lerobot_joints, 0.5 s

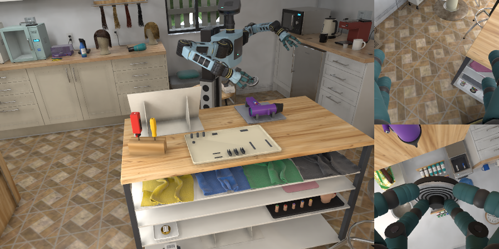R joints 73 133 -89 117 -18 57 19, 323 -431 246, 63 62 -47, -54 79 31, 30, tips 18 -23 109, 19 23 109, -19 17 136, -19 -17 136. L joints 84 99 -67 139 -100 52 -60, 463 276 315, 75 -25 -61, -32 -95 0, 112, tips 19 66 131, 19 -66 131, -19 -66 131, -19 66 131. Torso joints 690. Base. Camera 764 -1975 793, -44 77 -46, 88 47 -6
{"right_j1.pos": 72.9, "right_j2.pos": 133.4, "right_j3.pos": -88.9, "right_j4.pos": 117.3, "right_j5.pos": -18.4, "right_j6.pos": 57.4, "right_j7.pos": 19.4, "right_grip.pos": 27, "right_thumb_x.pos": 18.5, "right_thumb_y.pos": -23.3, "right_thumb_z.pos": 109.0, "right_index_x.pos": 18.6, "right_index_y.pos": 22.8, "right_index_z.pos": 109.2, "right_middle_x.pos": -18.6, "right_middle_y.pos": 16.5, "right_middle_z.pos": 135.7, "right_ring_x.pos": -18.6, "right_ring_y.pos": -17.2, "right_ring_z.pos": 135.7, "left_j1.pos": 83.8, "left_j2.pos": 98.8, "left_j3.pos": -67.5, "left_j4.pos": 139.4, "left_j5.pos": -100.5, "left_j6.pos": 52.1, "left_j7.pos": -60.1, "left_grip.pos": 100, "left_thumb_x.pos": 18.6, "left_thumb_y.pos": 66.0, "left_thumb_z.pos": 131.1, "left_index_x.pos": 18.6, "left_index_y.pos": -66.1, "left_index_z.pos": 131.0, "left_middle_x.pos": -18.6, "left_middle_y.pos": -66.1, "left_middle_z.pos": 131.0, "left_ring_x.pos": -18.6, "left_ring_y.pos": 66.1, "left_ring_z.pos": 131.0, "t1.pos": 689.8, "forward.pos": 0.0, "left.pos": 0.0, "turn_left.pos": 0.0}

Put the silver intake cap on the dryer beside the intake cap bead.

{"right_j1.pos": 62.4, "right_j2.pos": 134.0, "right_j3.pos": -85.6, "right_j4.pos": 115.8, "right_j5.pos": -8.4, "right_j6.pos": 57.0, "right_j7.pos": 49.2, "right_grip.pos": 27, "right_thumb_x.pos": 18.5, "right_thumb_y.pos": -23.5, "right_thumb_z.pos": 109.1, "right_index_x.pos": 18.6, "right_index_y.pos": 22.8, "right_index_z.pos": 109.1, "right_middle_x.pos": -18.6, "right_middle_y.pos": 8.2, "right_middle_z.pos": 133.5, "right_ring_x.pos": -18.6, "right_ring_y.pos": -8.9, "right_ring_z.pos": 133.6, "left_j1.pos": 83.9, "left_j2.pos": 98.8, "left_j3.pos": -67.4, "left_j4.pos": 139.4, "left_j5.pos": -100.4, "left_j6.pos": 52.2, "left_j7.pos": -60.2, "left_grip.pos": 100, "left_thumb_x.pos": 18.6, "left_thumb_y.pos": 66.1, "left_thumb_z.pos": 131.0, "left_index_x.pos": 18.6, "left_index_y.pos": -66.1, "left_index_z.pos": 131.0, "left_middle_x.pos": -18.6, "left_middle_y.pos": -66.1, "left_middle_z.pos": 131.0, "left_ring_x.pos": -18.6, "left_ring_y.pos": 66.2, "left_ring_z.pos": 131.0, "t1.pos": 689.5, "forward.pos": 0.1, "left.pos": 0.0, "turn_left.pos": 0.0}
